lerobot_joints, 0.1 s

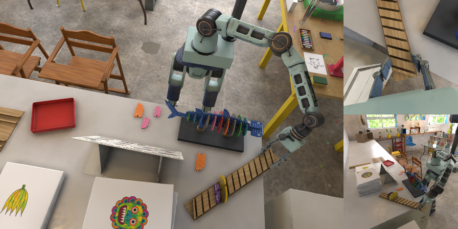R joints -65 74 -47 55 23 62 86, 569 384 33, 28 -32 -91, -75 -66 -1, 67. Torso joints 424. Base. Camera 1120 -94 1100, -55 -1 -83, -15 98 9
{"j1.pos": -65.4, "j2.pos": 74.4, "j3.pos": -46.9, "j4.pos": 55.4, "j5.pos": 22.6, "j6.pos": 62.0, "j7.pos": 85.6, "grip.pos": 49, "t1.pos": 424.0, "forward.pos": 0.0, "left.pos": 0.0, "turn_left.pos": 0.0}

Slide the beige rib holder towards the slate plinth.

{"j1.pos": -66.0, "j2.pos": 74.6, "j3.pos": -46.8, "j4.pos": 55.0, "j5.pos": 23.0, "j6.pos": 63.1, "j7.pos": 87.5, "grip.pos": 41, "t1.pos": 424.1, "forward.pos": 0.0, "left.pos": -0.2, "turn_left.pos": 0.0}
